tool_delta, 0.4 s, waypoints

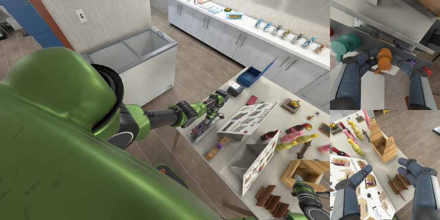R 687 701 -25, 75 65 13, 16 0 -99, 57, tips 0 -38 146, 12 37 146, -12 36 146. L 317 836 406, 0 100 0, -53 0 -85, 24, tips 0 21 144, 12 -21 146, -12 -19 145. Base. Camera 1008, 0 86 51, 100 0 0

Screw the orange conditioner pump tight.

R500500500500500500501t500500500i500500500m500500500 L503500500500500501487t500501500i500499500m500499500 B500500500
